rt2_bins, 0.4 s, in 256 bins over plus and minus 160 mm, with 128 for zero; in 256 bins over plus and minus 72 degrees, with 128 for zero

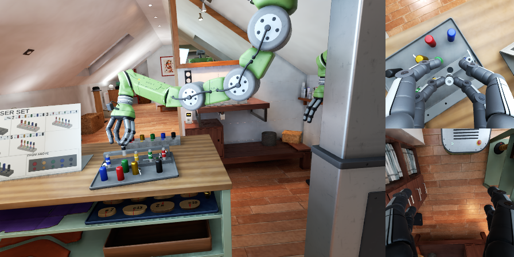R 356 -155 128, 0 0 -100, 0 100 0, 126, tips 18 -74 147, 18 74 147, -18 74 147, -18 -74 147. L 239 733 122, -36 17 -92, 42 91 0, 29, tips 18 23 146, 18 -23 146, -18 -14 147, -18 13 147. Base. Camera -585 448 369, 97 -1 -25, -3 -100 -7

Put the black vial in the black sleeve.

0 128 128 128 128 128 128 0 128 128 128 128 128 128 128 128 128 128 128 128 190 92 153 128 128 115 197 128 128 128 128 128 128 128 128 128 128 128 128 128 128 128
